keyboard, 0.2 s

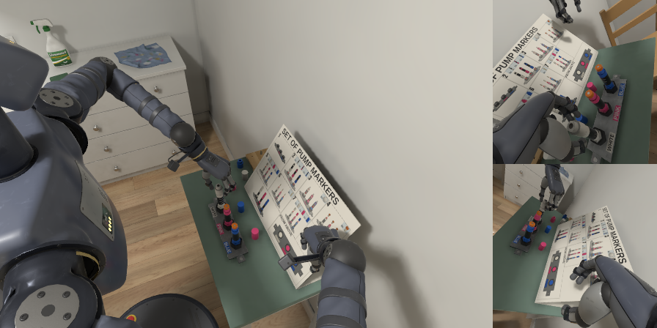R 141 726 357, 0 100 0, -8 0 100, 45, tips 15 16 124, 23 77 125, 6 77 125, -10 40 66, -22 40 60. L -112 804 637, -1 100 0, -94 0 35, 36, tips 15 -21 124, 24 -72 125, 6 -71 125, -10 -40 66, -22 -39 59. Camera 929, -2 73 68, 100 3 0

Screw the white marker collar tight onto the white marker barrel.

L> d1 w2 q17
